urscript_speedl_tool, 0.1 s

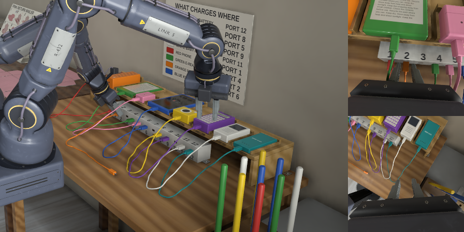R 112 433 1169, 9 94 33, 97 0 -26, 30. L -190 652 1736, 43 83 36, 64 0 -77, 28. Base. Camera 696, 2 35 94, 100 -5 0

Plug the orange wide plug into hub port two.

speedl(in_tool([0.000, 0.000, 0.000, 0.00, 0.00, 0.00]), a=5) # right
rq_move(184) # right
speedl(in_tool([-0.003, 0.000, -0.012, 0.00, 0.00, 0.00]), a=5) # left
rq_move(190) # left
set_base([0.000, 0.000, 0.00])
